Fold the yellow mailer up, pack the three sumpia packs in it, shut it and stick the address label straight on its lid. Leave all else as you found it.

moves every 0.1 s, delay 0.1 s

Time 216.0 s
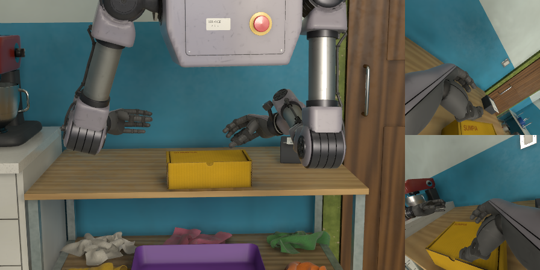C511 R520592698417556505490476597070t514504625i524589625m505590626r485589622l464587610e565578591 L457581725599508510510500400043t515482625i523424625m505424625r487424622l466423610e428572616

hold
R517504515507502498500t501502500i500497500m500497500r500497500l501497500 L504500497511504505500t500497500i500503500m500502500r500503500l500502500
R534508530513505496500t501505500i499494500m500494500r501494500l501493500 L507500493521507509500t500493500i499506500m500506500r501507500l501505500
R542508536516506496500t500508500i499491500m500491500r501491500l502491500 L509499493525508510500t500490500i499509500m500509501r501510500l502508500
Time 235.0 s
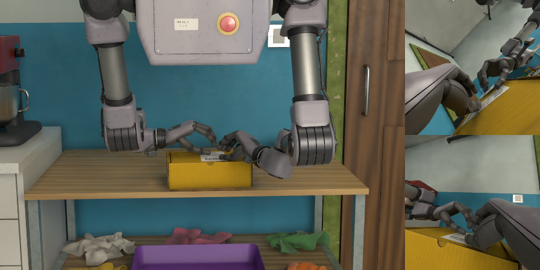C511 R514603701432546557496420560013t516533624i522561626m505561625r488562622l469563609e558574584 L505602713583555509444583508017t517470625i522439625m505438625r488438622l469437610e449576636

Rt498480501i501505500m500506500r500505500l499505500 L501498498t505515502
R499501496t498475500i501509500m500509500r499508500l498508500 L501493500
R500492496t498470500i501510500m500510500r499510500l498510500 L501494498t501511501
R504484497t498470499i501508500m500508500r499508500 L500498493t500506500
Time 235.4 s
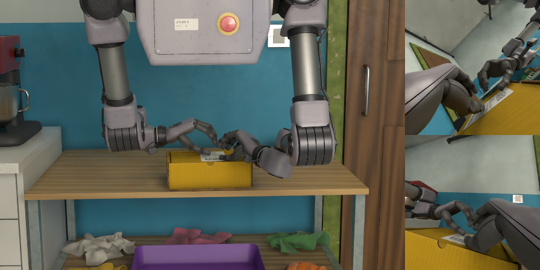C511 R514602700432546557496420560026t516527624i522568626m505568625r487568622l467569609e558574584 L505600713583555508444583507025t522478626i522439625m505438625r488438622l469437610e449576636

R516482503t498475499 L500503486t500501500
R528482509t498486498 L501507485t499498500
R537483513t499501500 L502510490t498497500
R540485515t501516501 L501511496t496498500
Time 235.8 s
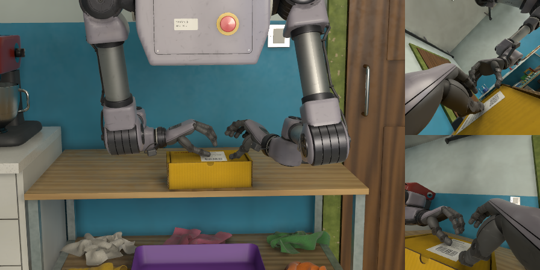C511 R520596702432546556496420560060t514500623i523574626m505574625r487574622l466575609e566573584 L505601709583555509444583507022t520476626i522439625m505438625r488438622l469437610e450577632

R541486516t501518502 L499510498t496500500
R542487516t501514501 L499508498t496503500
R541487515 L500506499t496506501
R536488513 Lt496509501
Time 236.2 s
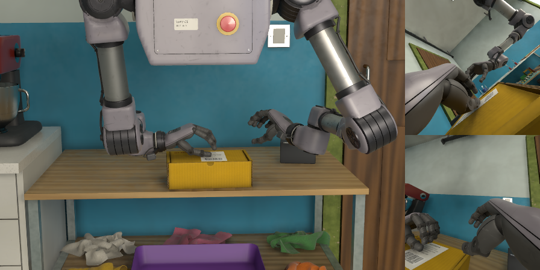C511 R541588709432546556496420560042t515517625i523574626m505574625r487574622l466575609e593567592 L504604708583555508444583507010t517463623i522439625m505438625r488438622l469437610e449577631

R520493508 Lt496511502
Lt496512502
Lt497512502
Lt497514503
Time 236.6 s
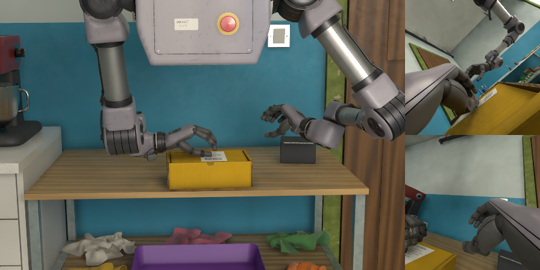C511 R548586712432546556496420560041t515519625i523574626m505574625r487574622l466575609e606561598 L505604708583555508444583507009t515463623i522439625m505438625r488438622l469437610e449577632

R500500500
Lt498515503
Lt498516503
hold
Lt498517503
Lt498518503
L499500499t498521503i500497500m500498500r500498500l500498500
L498488499t498526502i501494500m500494500r499494500l499495500
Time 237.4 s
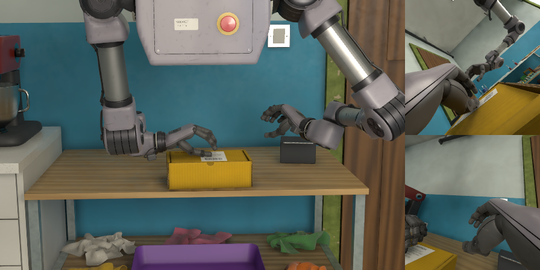C511 R548586712432546557496420560041t515519625i523574626m505574625r487574622l466575609e606561598 L505604708583555508444583507010t515464623i522439625m505438625r488438622l469437610e449577632

L492478497t498530500i501491500m500491500r499491500l498492500
L475476492t499527498i501490500m500489500r499489500l498491500
L459478488t501508499r499493500l498493500
L452481485t502491500m500496500
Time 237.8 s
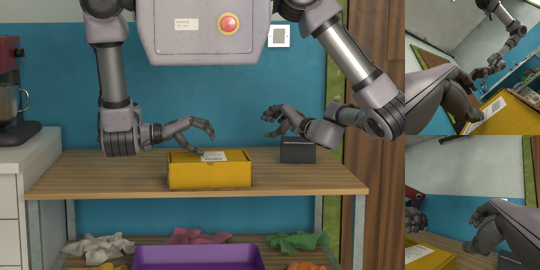C511 R548586712432546557496420560041t515519625i523574626m505574625r487574622l466575609e606561598 L500596707583556508444582507049t513493625i523430625m505430625r487429622l467429610e445578628

L450482484t501485501
L451483484t501488500
L457484486
L476491493
